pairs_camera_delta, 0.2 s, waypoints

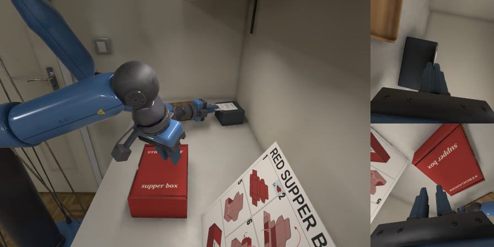R -35 79 498, 20 64 75, -85 -26 45, 20. L 145 -76 993, 85 -15 51, 11 -88 -45, 3. Base. Camera 518, -1 -86 -51

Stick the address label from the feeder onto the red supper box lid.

R: position x=+0 y=+0 z=+0 rotation rx=+0.1 ry=+0.0 rz=+0.0 | L: position x=-6 y=-20 z=-16 rotation rx=-0.8 ry=-0.3 rz=+0.4 grip=-3 | base forward=+0 left=+0 turn_left=+0.0
